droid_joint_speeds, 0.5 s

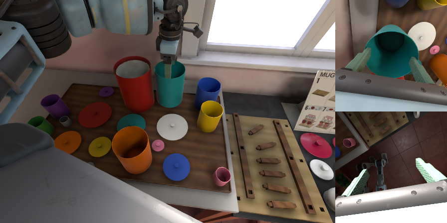R joints 20 118 33 136 123 -84 54, 328 -302 317, 0 0 -100, 1 -100 0, 110. L joints 129 28 -102 67 -80 86 -37, 638 215 194, 0 0 -100, -97 -26 0, 90. Torso joints 355. Base. Head 24 52. Camera 201 31 542, 56 25 -79, 41 -91 0

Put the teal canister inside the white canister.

[0.00, 0.00, 0.00, 0.00, 0.00, 0.00, 0.00, 0.00, 0.31, -0.09, 0.08, -0.20, 0.16, 0.35, -0.09, 0.16, 0.001, 0.000, 0.000, 0.000, 0.00, 0.00]
